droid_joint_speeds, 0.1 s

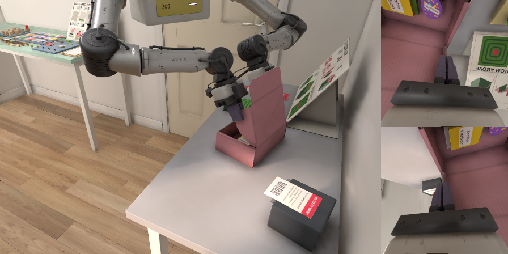R joints 63 30 -84 100 38 -69 63, 572 -77 954, 51 13 -85, -23 97 1, 2. L joints 56 29 -80 108 28 -94 93, 519 105 954, 50 16 -85, -32 95 -2, 2. Torso joints 510. Base. Camera 1073 -552 1352, -72 44 -54, 52 85 0

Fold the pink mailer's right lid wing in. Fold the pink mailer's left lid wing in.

[-0.37, 0.17, -0.06, 0.29, -1.17, 0.28, 0.52, 1.00, -0.13, -0.06, -0.42, 0.15, -0.97, -0.13, 0.39, 1.00, -0.002, 0.000, 0.000, 0.00]
